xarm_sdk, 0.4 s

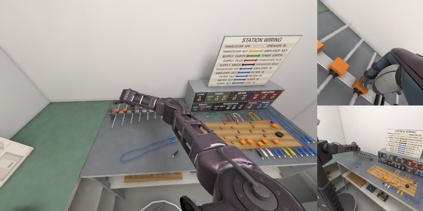R 676 -131 952, 2 1 -100, 91 -42 2, 0, tips 13 37 104, 20 42 105, 5 41 105, -8 34 49, -18 34 45. Base. Head -28 42. Camera 120 -41 1454, 66 -35 -67, -47 -88 0
arm.set_servo_cartesian([675.7, -130.7, 951.8, 179.1, -0.8, 65.0])
arm.set_gripper_position(0)
arm.move_thumb(12.8, 37.1, 104.1)
arm.move_index(20.1, 41.8, 105.4)
arm.move_middle(4.6, 41.2, 104.7)
arm.move_ring(-8.0, 34.2, 49.1)
arm.move_little(-17.5, 34.1, 44.6)
base.move(0.0, 0.0, 0.0)
head.move(-28.1, 42.1)

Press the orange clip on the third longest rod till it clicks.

arm.set_servo_cartesian([675.1, -132.5, 958.9, 179.6, 0.1, 65.5])
arm.move_thumb(13.8, 45.1, 101.4)
arm.move_index(19.2, 38.7, 104.2)
arm.move_middle(4.4, 37.6, 103.1)
arm.move_ring(-8.1, 34.5, 48.8)
arm.move_little(-18.4, 35.2, 43.4)
head.move(-27.9, 42.1)
